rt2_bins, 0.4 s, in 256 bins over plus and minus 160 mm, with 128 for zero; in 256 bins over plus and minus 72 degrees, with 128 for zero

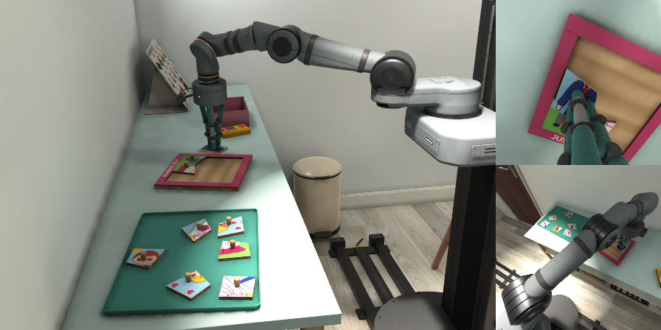R 683 -253 78, 0 -9 -100, -77 63 -5, 12. Base. Camera 691 1243 614, -7 -92 -38, -99 9 -5

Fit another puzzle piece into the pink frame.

0 127 128 121 128 127 127 255 128 128 128
